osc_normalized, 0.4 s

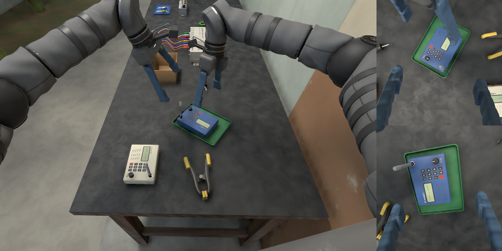R 611 -205 148, -6 6 -100, 67 -74 -9, 124. L 625 -75 210, -6 -40 -92, -88 46 -14, 124. Camera 95 -17 622, 63 -14 -77, -22 -98 0

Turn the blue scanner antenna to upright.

[0.010, -0.001, 0.011, 0.000, 0.000, 0.000, -1.00, 0.000, 0.000, 0.002, 0.000, 0.000, 0.000, -1.00]
